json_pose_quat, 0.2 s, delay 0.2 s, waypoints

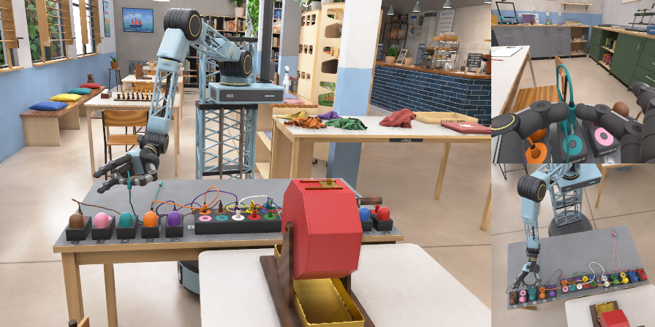R 769 -548 161, 89 -39 -25, -41 -91 -3, 6, tips 0 -17 157, 30 95 176, 0 12 160, -30 95 176. Base. Camera 1984 -549 614, -91 29 -31, 30 95 4
{"arm": {"position": [0.769, -0.548, 0.161], "rotation": [0.120, 0.770, -0.174, 0.602], "gripper": 0.006, "thumb": [0.000, -0.017, 0.157], "index": [0.030, 0.095, 0.176], "middle": [0.000, 0.012, 0.160], "ring": [-0.030, 0.095, 0.176]}, "base": [0.000, 0.000, 0.000]}

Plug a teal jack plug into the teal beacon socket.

{"arm": {"position": [0.780, -0.550, 0.103], "rotation": [0.118, 0.749, -0.168, 0.630], "gripper": 0.000, "thumb": [0.000, -0.010, 0.153], "index": [0.030, 0.094, 0.176], "middle": [0.000, 0.000, 0.153]}}
